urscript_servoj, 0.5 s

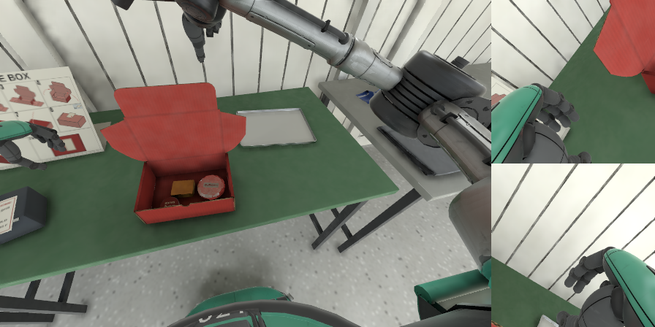R joints 88 24 -67 100 30 -86 64, 595 -10 395, 42 1 -91, 91 1 42, 31, tips 15 24 124, 23 70 125, 6 70 125, -10 40 66, -22 39 59. L joints 31 78 -28 94 100 -47 -28, 527 401 192, 14 -9 -99, -86 48 -17, 41, tips 15 -19 124, 21 -75 125, 4 -75 125, -13 -75 122, -27 -78 109. Torso joints 290. Base. Head -11 46. Camera 112 -15 560, 62 -14 -77, -20 -98 2
servoj([1.5436, 0.4233, -1.1743, 1.7529, 0.5225, -1.5094, 1.1216]) # right
rq_move(172) # right
set_thumb([0.015, 0.024, 0.124]) # right
set_index([0.023, 0.070, 0.125]) # right
set_middle([0.006, 0.070, 0.125]) # right
set_ring([-0.010, 0.040, 0.066]) # right
set_little([-0.022, 0.039, 0.059]) # right
servoj([0.5415, 1.3639, -0.4952, 1.6324, 1.7406, -0.8124, -0.4878]) # left
rq_move(146) # left
set_thumb([0.015, -0.019, 0.124]) # left
set_index([0.021, -0.075, 0.125]) # left
set_middle([0.004, -0.075, 0.125]) # left
set_ring([-0.013, -0.075, 0.122]) # left
set_little([-0.027, -0.078, 0.109]) # left
set_torso([0.290])
set_base([0.000, 0.000, 0.0000])
set_head([-0.1994, 0.7999])

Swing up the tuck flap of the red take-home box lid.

servoj([1.5414, 0.4271, -1.1733, 1.7497, 0.5238, -1.5035, 1.1192]) # right
rq_move(173) # right
set_index([0.023, 0.070, 0.126]) # right
set_ring([-0.009, 0.040, 0.066]) # right
set_little([-0.021, 0.039, 0.059]) # right
servoj([0.5500, 1.3551, -0.4981, 1.6304, 1.7279, -0.8191, -0.4806]) # left
rq_move(145) # left
set_base([-0.047, 0.075, -0.0253])
